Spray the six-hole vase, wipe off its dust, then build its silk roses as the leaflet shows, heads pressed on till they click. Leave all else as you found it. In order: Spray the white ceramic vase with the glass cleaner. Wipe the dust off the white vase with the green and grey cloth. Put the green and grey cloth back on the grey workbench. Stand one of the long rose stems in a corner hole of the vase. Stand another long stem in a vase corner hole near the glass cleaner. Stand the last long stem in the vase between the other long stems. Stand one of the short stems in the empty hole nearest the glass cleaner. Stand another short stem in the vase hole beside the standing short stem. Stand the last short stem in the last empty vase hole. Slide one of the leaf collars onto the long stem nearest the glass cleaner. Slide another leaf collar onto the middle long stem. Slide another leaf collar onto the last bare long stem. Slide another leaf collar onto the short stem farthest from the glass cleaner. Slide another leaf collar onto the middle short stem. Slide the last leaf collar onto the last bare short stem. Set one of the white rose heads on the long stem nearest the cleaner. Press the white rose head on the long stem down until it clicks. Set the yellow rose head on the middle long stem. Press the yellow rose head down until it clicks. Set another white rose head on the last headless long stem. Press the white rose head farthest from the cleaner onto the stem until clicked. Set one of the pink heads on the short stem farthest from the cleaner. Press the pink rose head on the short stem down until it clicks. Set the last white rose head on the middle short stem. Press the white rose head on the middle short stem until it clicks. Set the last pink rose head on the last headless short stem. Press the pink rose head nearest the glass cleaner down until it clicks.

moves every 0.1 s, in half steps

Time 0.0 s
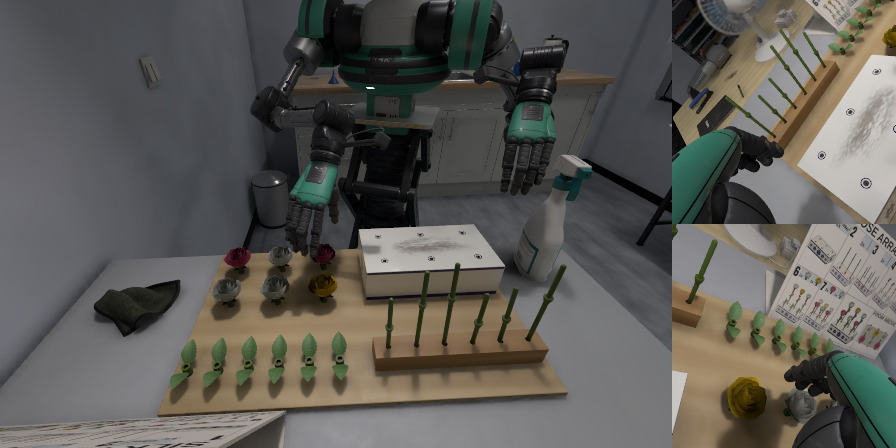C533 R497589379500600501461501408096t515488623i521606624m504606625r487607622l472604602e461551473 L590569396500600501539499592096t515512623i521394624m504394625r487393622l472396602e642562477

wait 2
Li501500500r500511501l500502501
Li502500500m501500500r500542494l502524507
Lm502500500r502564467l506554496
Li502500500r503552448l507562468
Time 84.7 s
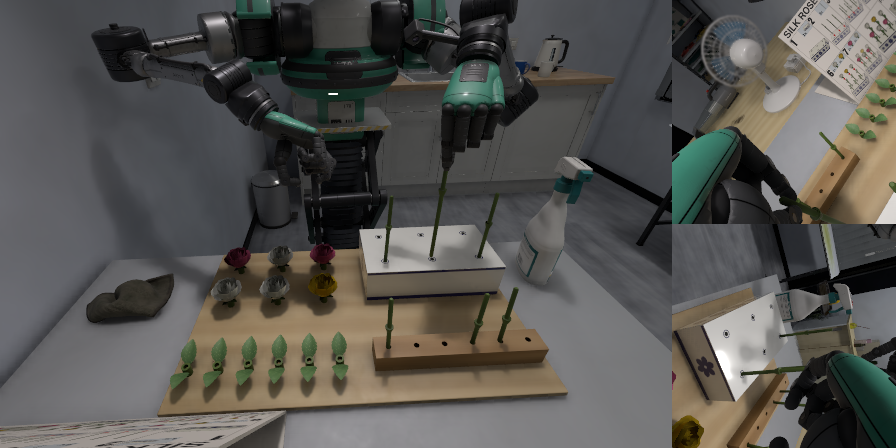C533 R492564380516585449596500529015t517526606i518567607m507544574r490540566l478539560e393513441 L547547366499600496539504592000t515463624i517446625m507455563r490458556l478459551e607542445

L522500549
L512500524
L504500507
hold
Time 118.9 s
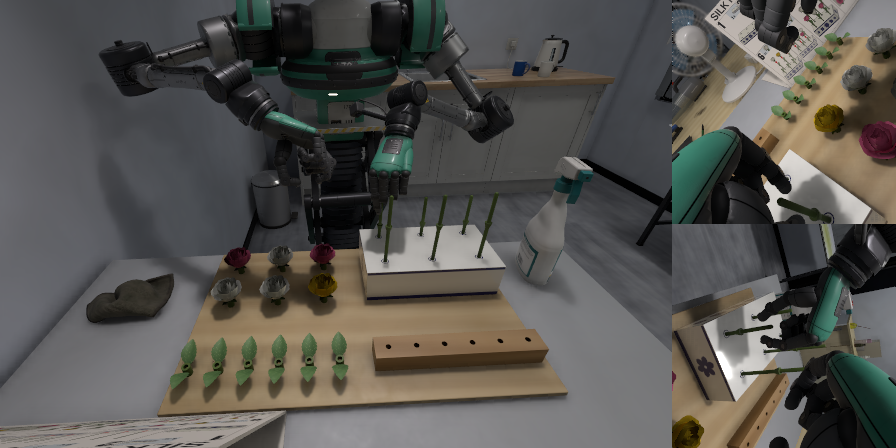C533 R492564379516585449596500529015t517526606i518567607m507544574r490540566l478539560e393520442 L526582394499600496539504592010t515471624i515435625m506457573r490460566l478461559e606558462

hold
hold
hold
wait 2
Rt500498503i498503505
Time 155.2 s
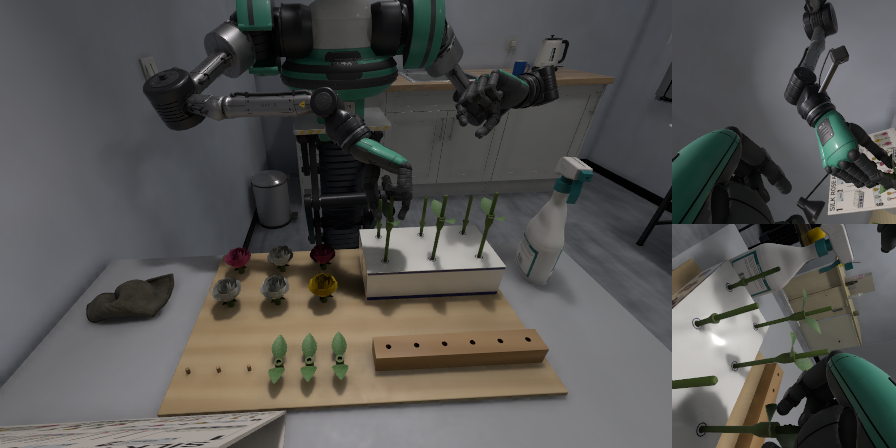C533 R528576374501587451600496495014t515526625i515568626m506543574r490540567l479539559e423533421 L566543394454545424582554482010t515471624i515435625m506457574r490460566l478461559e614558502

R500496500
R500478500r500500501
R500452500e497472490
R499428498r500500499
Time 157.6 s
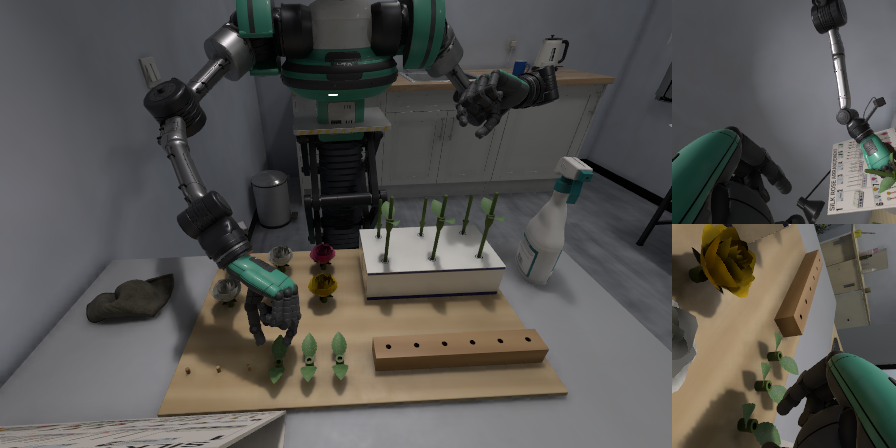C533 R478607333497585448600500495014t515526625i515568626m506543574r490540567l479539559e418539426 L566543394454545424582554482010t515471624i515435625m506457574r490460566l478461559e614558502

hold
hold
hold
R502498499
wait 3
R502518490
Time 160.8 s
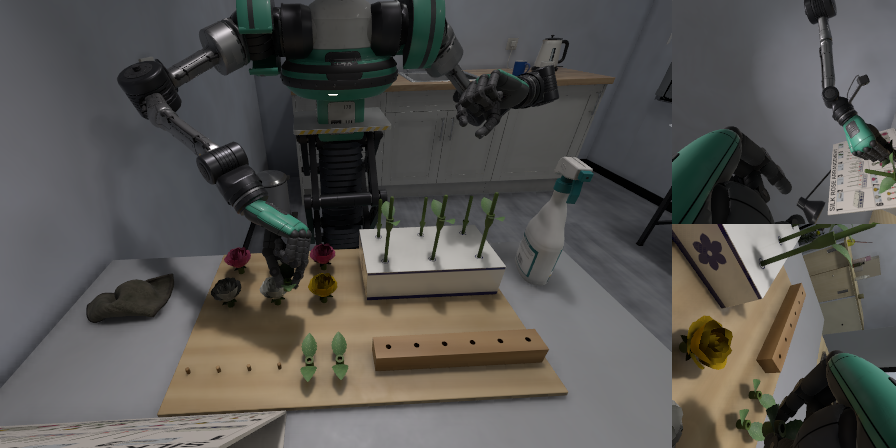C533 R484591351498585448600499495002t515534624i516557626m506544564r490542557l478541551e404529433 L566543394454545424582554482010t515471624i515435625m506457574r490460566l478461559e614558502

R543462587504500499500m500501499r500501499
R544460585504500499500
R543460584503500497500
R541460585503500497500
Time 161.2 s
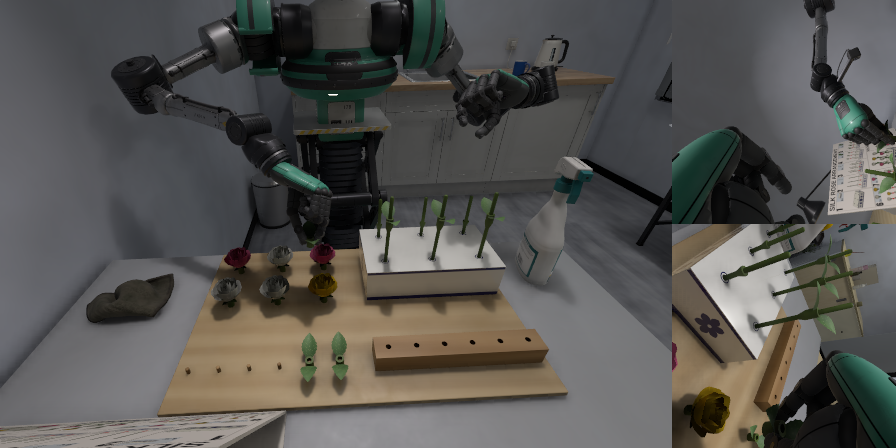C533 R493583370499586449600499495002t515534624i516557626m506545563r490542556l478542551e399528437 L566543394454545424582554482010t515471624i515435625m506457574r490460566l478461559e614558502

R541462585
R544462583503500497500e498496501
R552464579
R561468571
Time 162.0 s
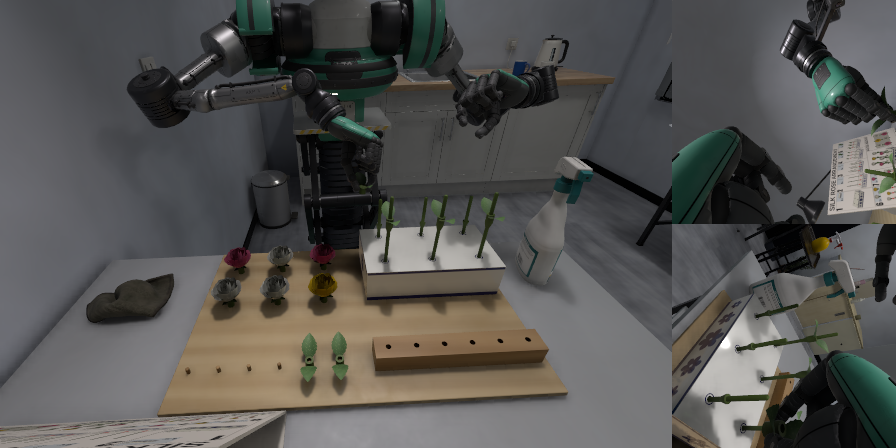C533 R520572395500587451600497495002t515534624i516557626m506545563r490542556l478542551e412534428 L566543394454545424582554482010t515471624i515435625m506457574r490460566l478461559e614558502

R554504497
R527502498
R507500499
hold
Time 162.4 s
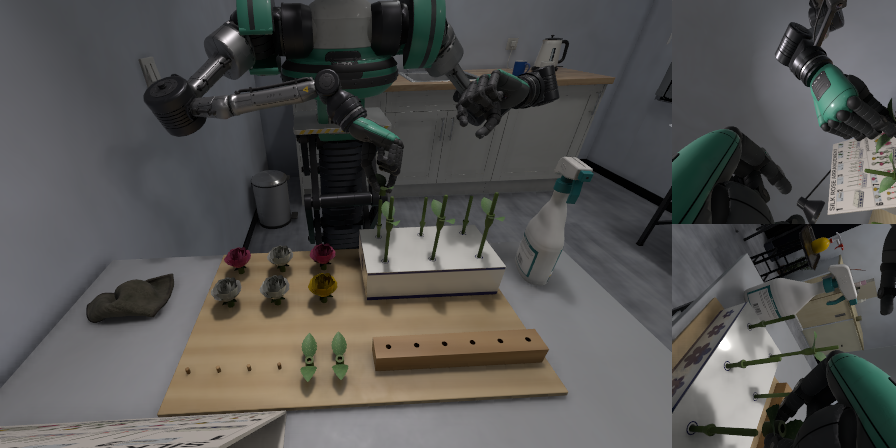C533 R528572395500587451600497495002t515534624i516557626m506545563r490542556l478542551e420537424 L566543394454545424582554482010t515471624i515435625m506457574r490460566l478461559e614558502

hold
hold
R496502495514500491500
R492502491524500485500e479488507
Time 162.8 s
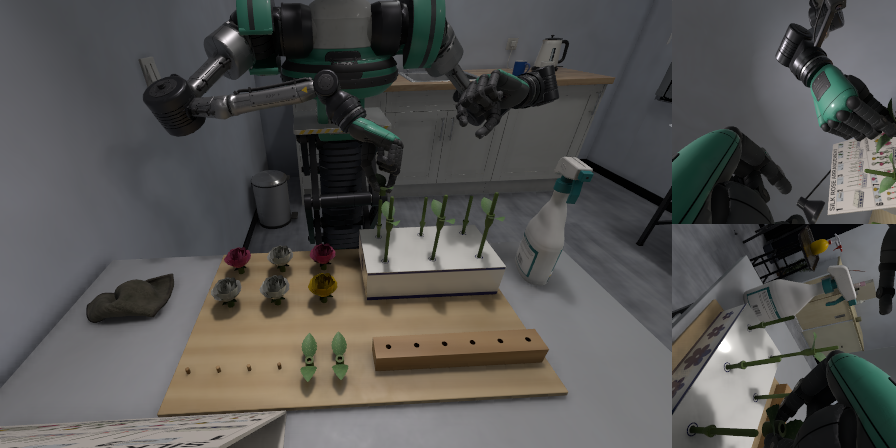C533 R528572395501588452600497495002t515534624i516557626m506545563r490542556l478542551e419537425 L566543394454545424582554482010t515471624i515435625m506457574r490460566l478461559e614558502

R492500491518500490500
hold
R500500500502500499500
hold
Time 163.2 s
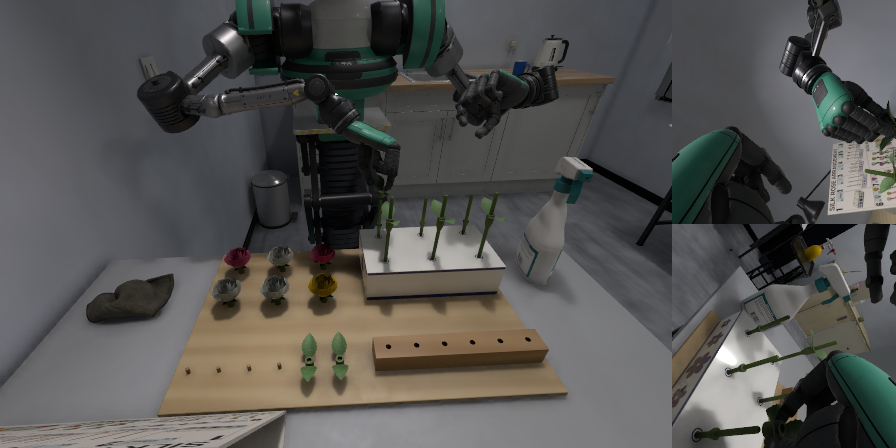C533 R527573394506592462599491495002t515534624i516557626m506545563r490542556l478542551e417535425 L566543394454545424582554482010t515471624i515435625m506457574r490460566l478461559e614558502

hold
R498500501
R498502501
R498506501
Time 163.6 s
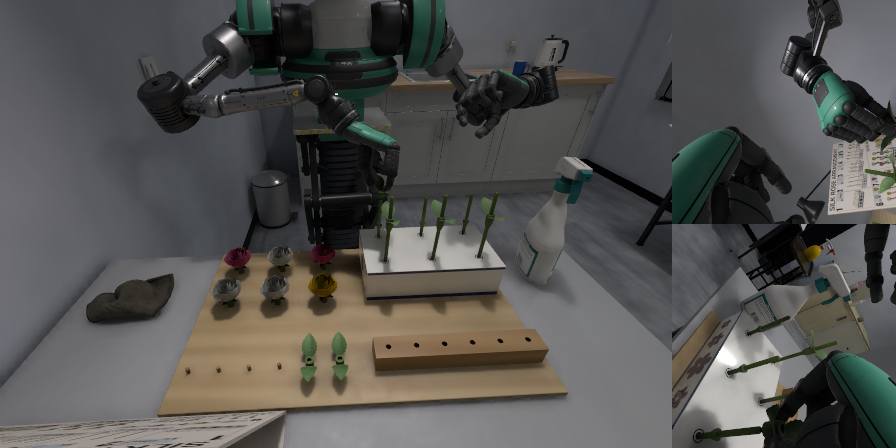C533 R526573394506592462599491495002t515534624i516557626m506545563r490542556l478542551e417535426 L566543394454545424582554482010t515471624i515435625m506457574r490460566l478461559e614558502

R500510500
R501510502
R501510502
R500510500
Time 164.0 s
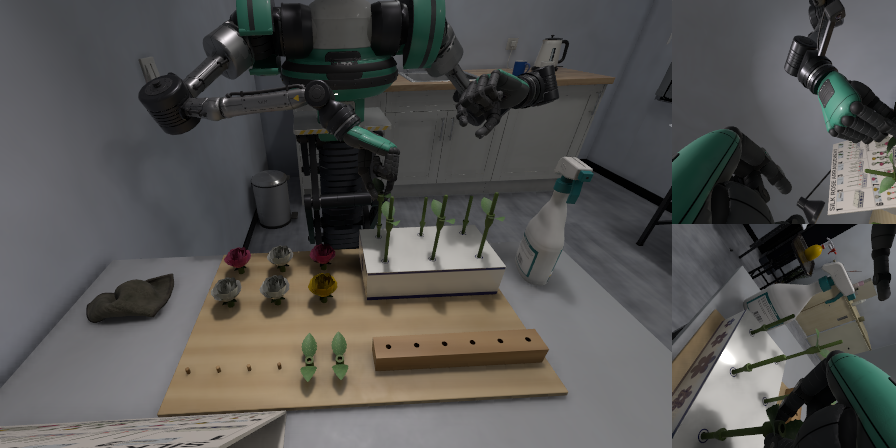C533 R527576394506592462599491494002t515534624i516557626m506545563r490542556l478542551e417536426 L566543394454545424582554482010t515471624i515435625m506457574r490460566l478461559e614558502

R500510500
hold
hold
hold
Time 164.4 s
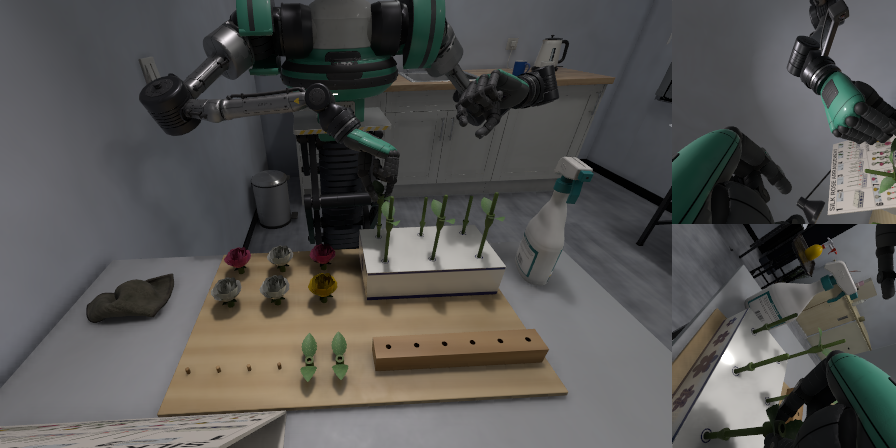C533 R527577394506592462599491495002t515534624i516557626m506545563r490542556l478542551e417537426 L566543394454545424582554482010t515471624i515435625m506457574r490460566l478461559e614558502

R500520500
R500540500t501507498i502491497
R498548501t500502499i500497499
R498544501t500499500i500501500
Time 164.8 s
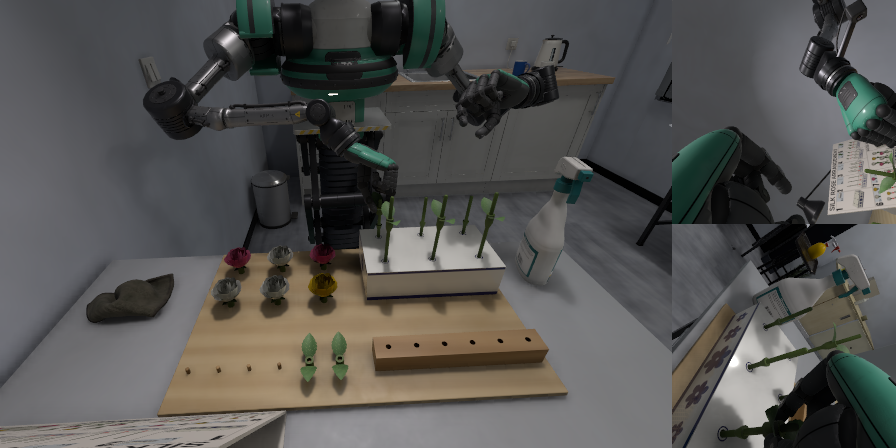C533 R526585394506592462599491494003t515533624i516557626m506545563r490542556l478542551e417540428 L566543394454545424582554482010t515471624i515435625m506457574r490460566l478461559e614558502

R500534500t500499500i499502500
R500522500t500499500i500502500
Rt500498500i499502500
Rt500495500i499507500m500500502r500499501l500499501
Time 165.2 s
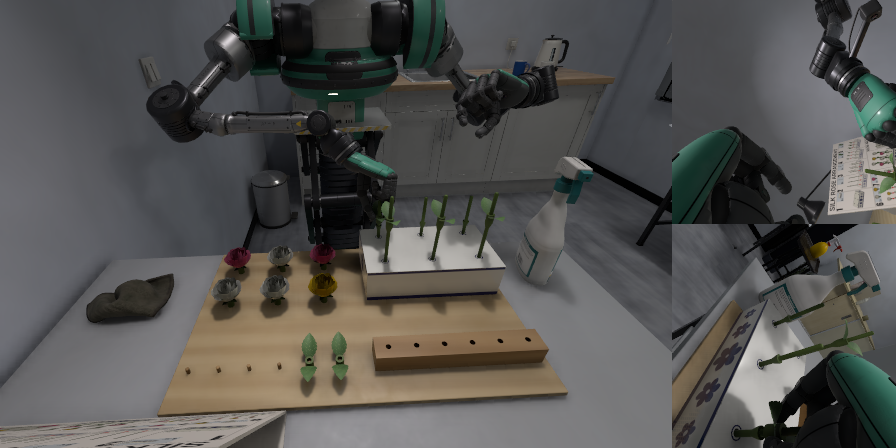C533 R527589394506592462599491495007t515531624i515560626m506546563r490542556l478542551e417542429 L566543394454545424582554482010t515471624i515435625m506457574r490460566l478461559e614558502

R499502498t500492500i499509499m500499504r500497503l500499504
Rt500495500m500498510r500499506l500499503
Rt500499500m500499508r500499505l501499505
Ri500501500m499499511l501499504
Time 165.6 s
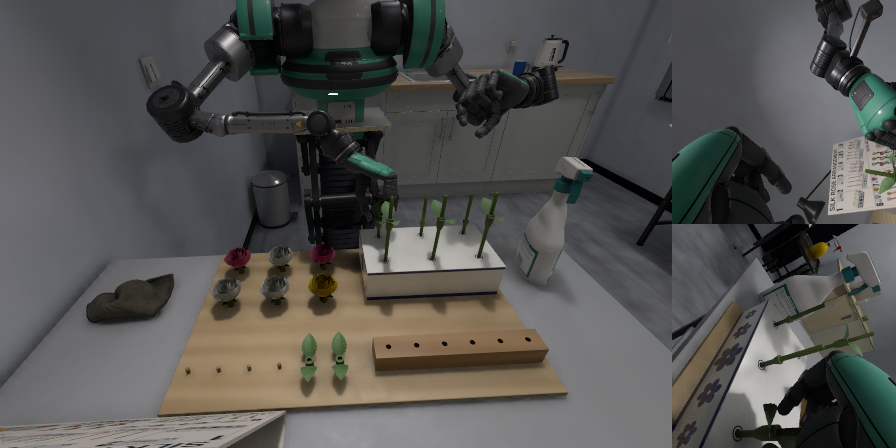C533 R527589395506592462599491495016t515525624i515568625m507544570r490540562l478540556e417542429 L566543394454545424582554482010t515471624i515435625m506457574r490460566l478461559e614558502

R499498496m499501510r500500503l501499504 L507500499
R501484494r500500503 L546500499
R499464493i500499500m499502507r500500503 L588500497
R501440494r500500502l500500501 L608500499e512488498
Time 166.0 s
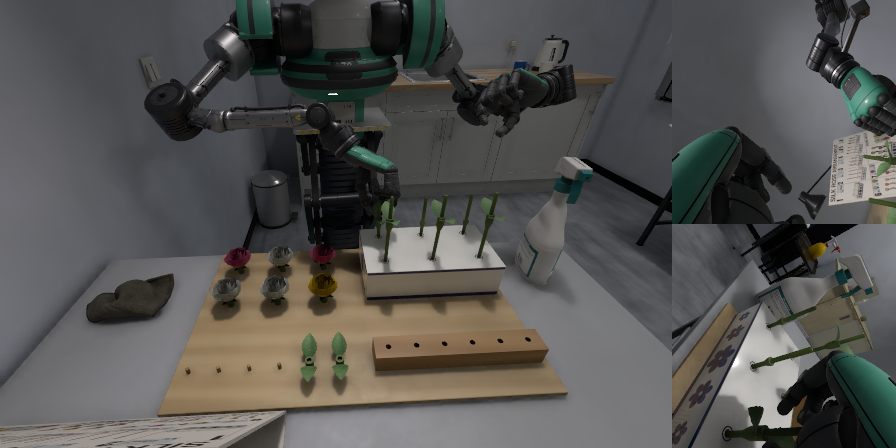C533 R526584394506592462599491494015t515526624i515568625m506544580r490540565l479539559e417541429 L578543394454545424582554482010t515471624i515435625m506457574r490460566l478461559e614558502

R494426499m500500502 L604498500
R465436505m501498497 L564498502
R431462505 L523498502
R412488494498500501500 L501498502500498497500
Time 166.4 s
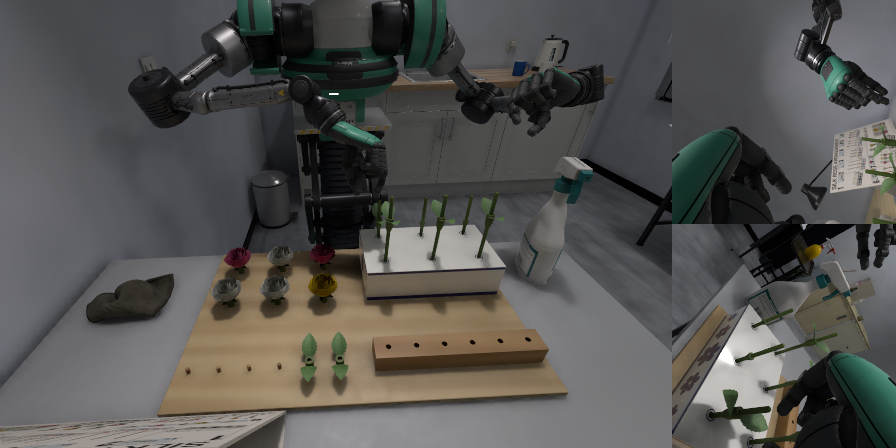C533 R520573395506592462599491495014t515526624i515567625m506543578r490540566l479539560e410534430 L590543394454545424582554482010t515471624i515435625m506457574r490460566l478461559e616556501

R411508477m500500498
R431526451497502503500m500500498
R453540427495502504500
R470548416494500505500m500500498e510500490
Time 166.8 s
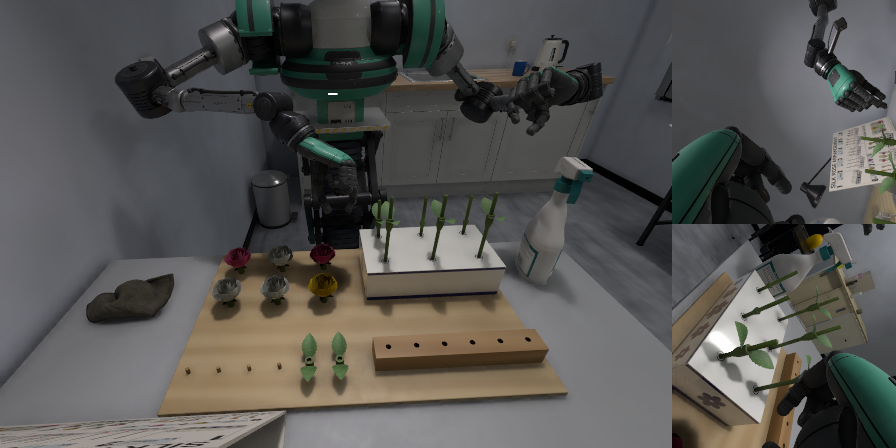C533 R504578385504591459600493494014t515526624i515567625m506543576r490540566l479539560e401530436 L589543395455546423583553483010t515471624i515435625m506457574r490460566l478461559e616556501

R476548414494500505500e514502483
R476546414493500504500m500501499
R475546417493500504500
R474546418493502504500
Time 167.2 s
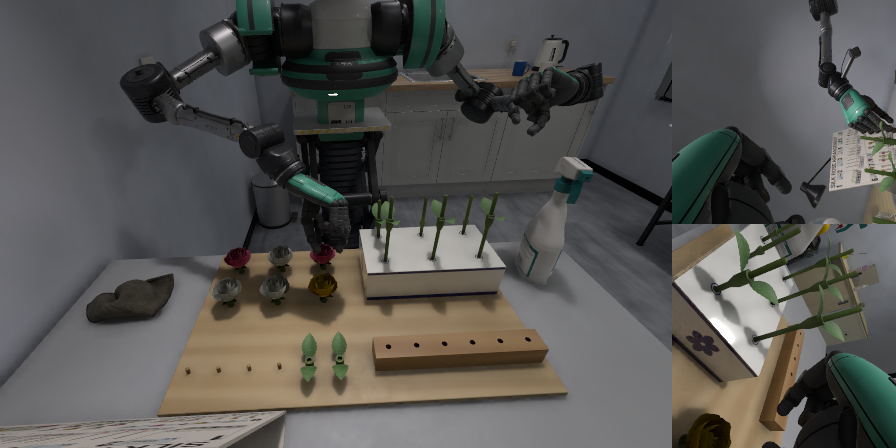C533 R499590364501589455600496495014t515526624i515567625m507544574r490540566l479539560e405531432 L589543394455546423583553483010t515471624i515435625m506457574r490460566l478461559e616556501

R475546417493502504500
R477546415491500505500
R476546414492500506500
R474546415494500505500
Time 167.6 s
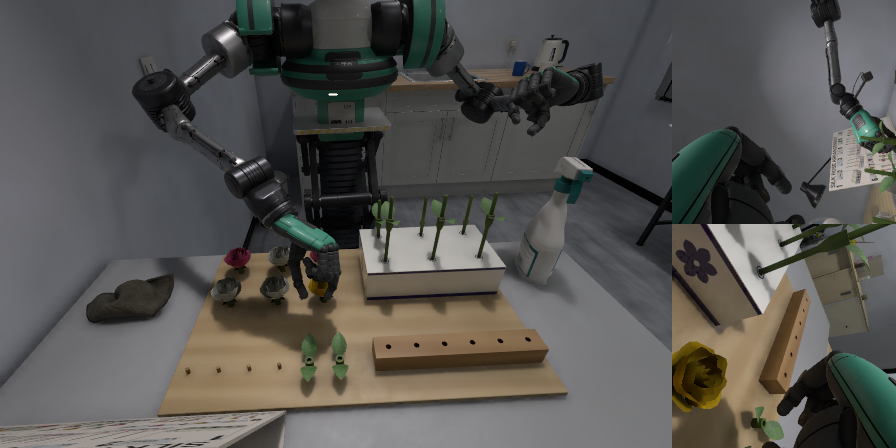C533 R494599348499587451600498495014t515526624i515567625m507544574r490540566l479539560e413535428 L589543394455546423583553483010t515471624i515435625m506457574r490460566l478461559e616556501

R475546419493500504500
R481538436493502504500
R488526453
R492512475
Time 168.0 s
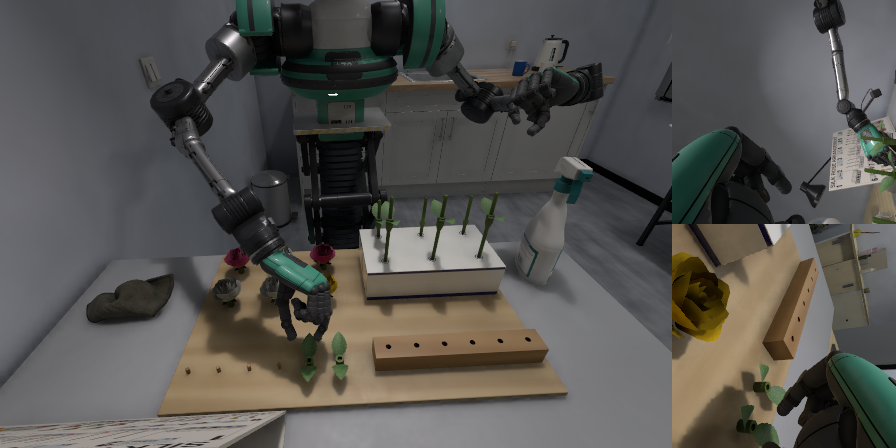C533 R490607333497585448600500494014t515526624i515567625m507544574r490540566l479539560e423539424 L589543394455546423583553483010t515471624i515435625m506457574r490460566l478461559e616556501

hold
R500500500
hold
R502502499
R505516491500498500500
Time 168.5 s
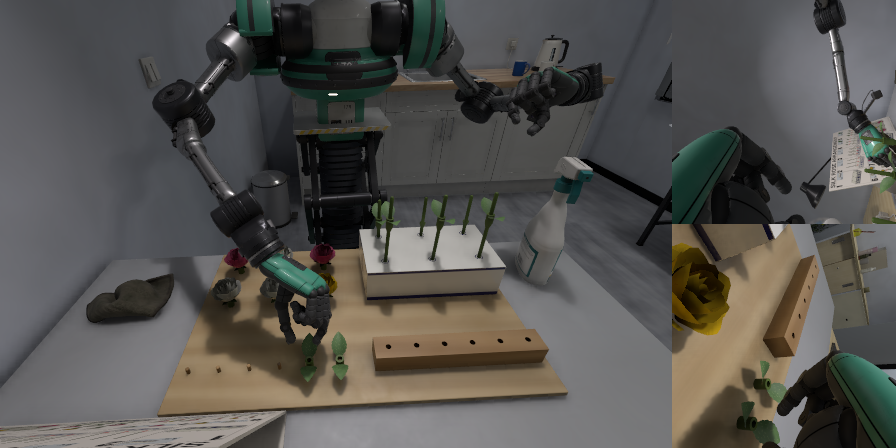C533 R490607333496585448600500494014t515526624i515567625m507544574r490540566l479539560e424539423 L589543394455546423583553483010t515471624i515435625m506457574r490460566l478461559e616556501

R507534484
R507542486500498500500
R505542493t500502500i500498500
R502530496t500504500i500496500
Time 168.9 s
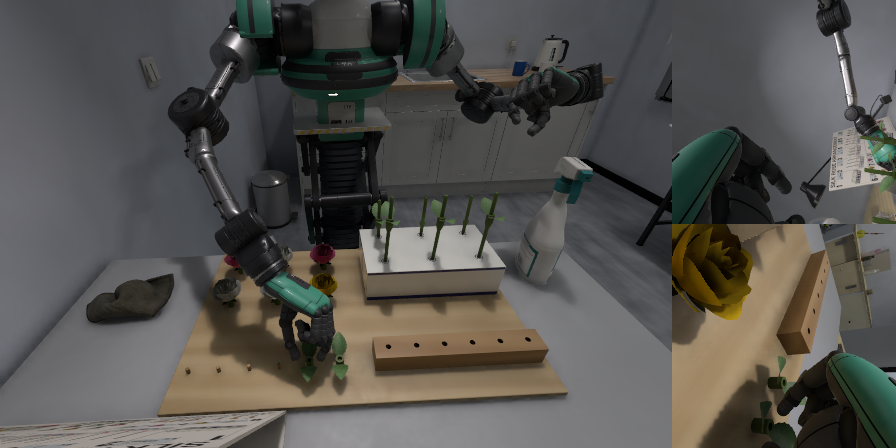C533 R491615330497585448600500496014t515526624i515567625m507544574r490540566l479539560e432544422 L590543394455546423583553483010t515471624i515435625m506457574r490460566l478461559e616556501

R500518500t500504500i500495500
R499506498t500504500i500495500
R500502500t500504500i501495500
Ri501495500
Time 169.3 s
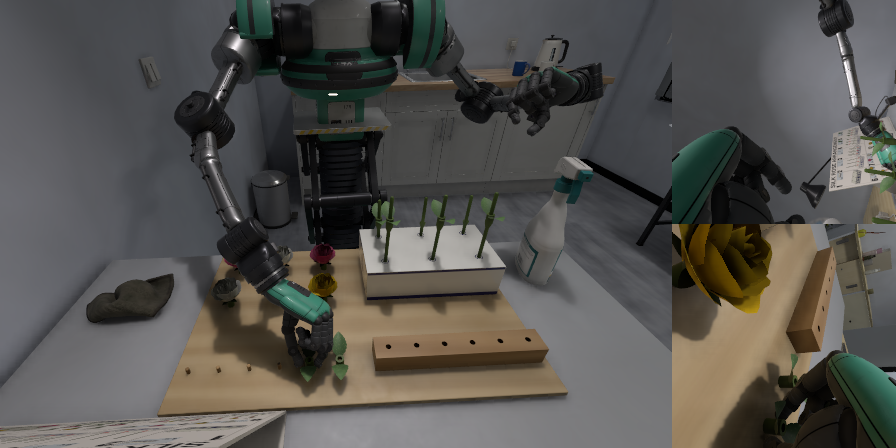C533 R491618330497585448600500495007t515531624i515562625m507544574r490540566l479539560e434545423 L589543394455546423583553483010t515471624i515435625m506457574r490460566l478461559e616556501

Rt500504500i501495500
Rt500504500i499500500
Rt500501499i500497499
Rt500505498i501493497m500500498r500500499l500500499
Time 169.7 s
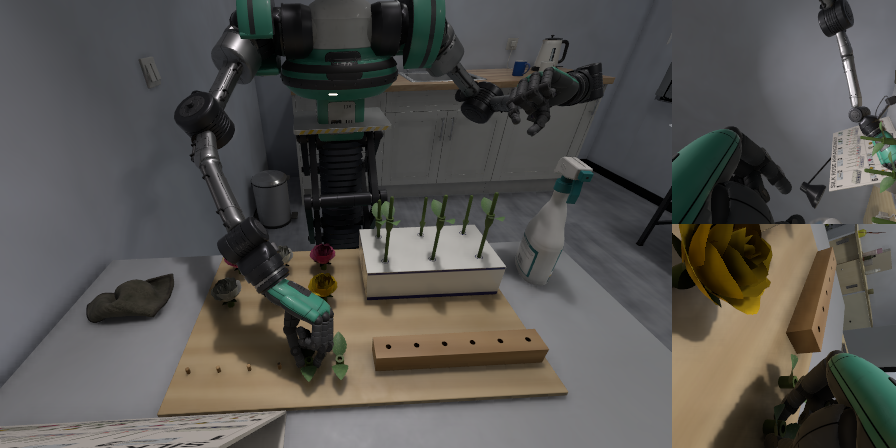C533 R491618330497585448600500496003t515534624i516560626m507544575r490540566l479539560e434545423 L589543394455546423583553483010t515471624i515435625m506457574r490460566l478461559e616556501

Rt501508497i502488496m500500497r500500497l501500497
R500498500i502490497m500500497
R500486500t501508498m500500497r500500497
R500470503m500500497r500500497l501500498e478480495
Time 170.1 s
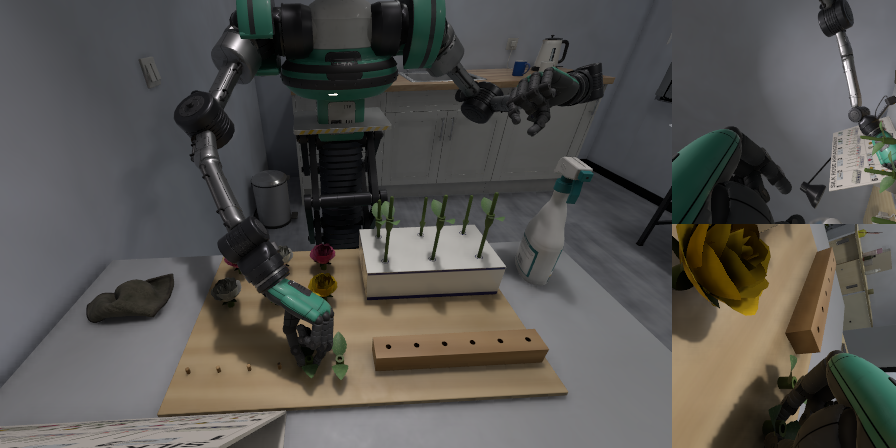C533 R492617330497585448600500496002t515534624i516558625m507544571r490540563l479539557e433544423 L590543394455546423583553483010t515471624i515435625m506457574r490460566l478461559e616556501

R500446516m500500497l500500498
R498430533m500500497r500500497l500500498
R501420551m500500497r500500497l500500498
R505420566
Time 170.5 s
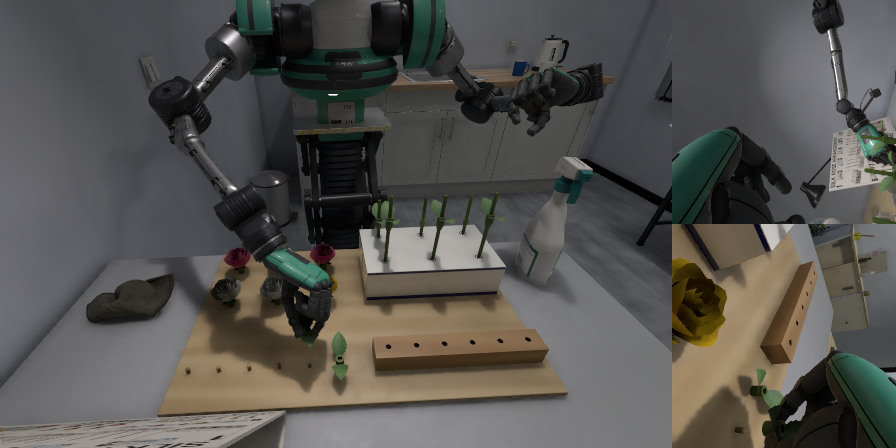C533 R491603336497585447600501495002t515534624i517558625m507544568r490540560l479539554e421537424 L589543394455546423583553483010t515471624i515435625m506457574r490460566l478461559e616556501

R514430579502500499500m500500497r500501498l500501498
R520442587503500497500
R524450592503498497500
R525454596503498497500m500501498r500501499l500501499
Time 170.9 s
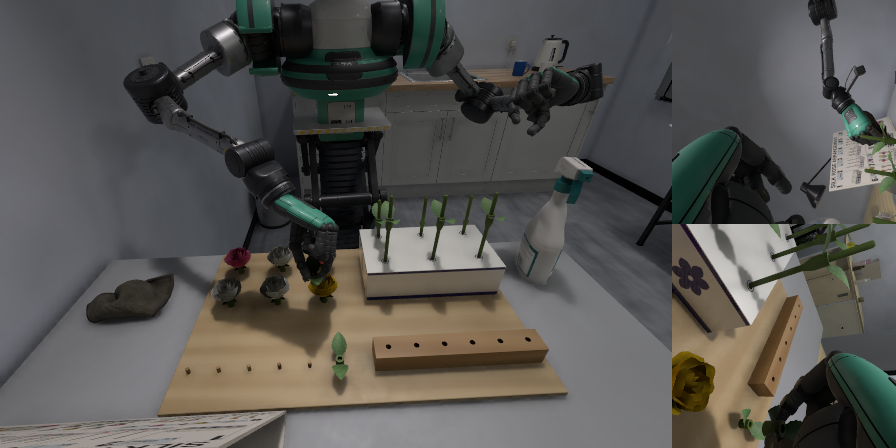C533 R495590354498585448600500495002t515534624i517558625m507544565r490541558l479540552e408531430 L589543394455546423583553483010t515471624i515435625m506457574r490460566l478461559e616556501

R525456596504500499500
R526458595504500499500e472486523
R526456595503500497500m500500499r499501499l500501499e477486519
R528456594503500497500
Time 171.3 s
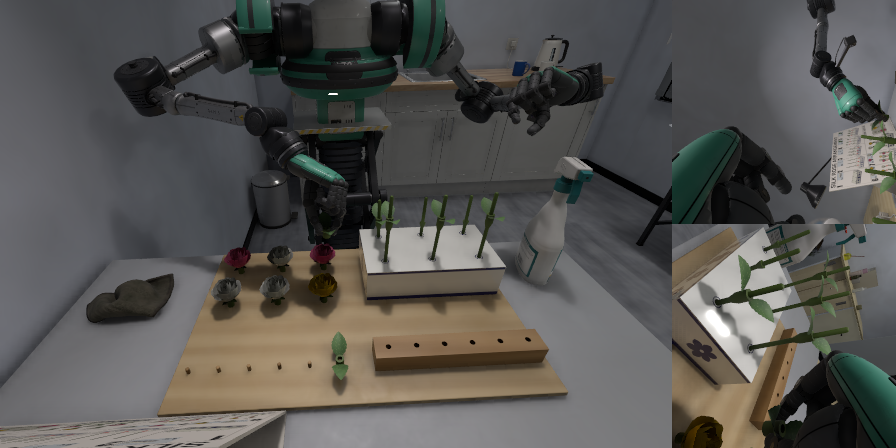C533 R499582372499586449600499495003t515534624i517558625m507545563r490541557l478541552e402528435 L589543394455546423583553483010t515471624i515435625m506457574r490460566l478461559e616556501

R535460590
R549462584504498499500
R567470569
R586478551
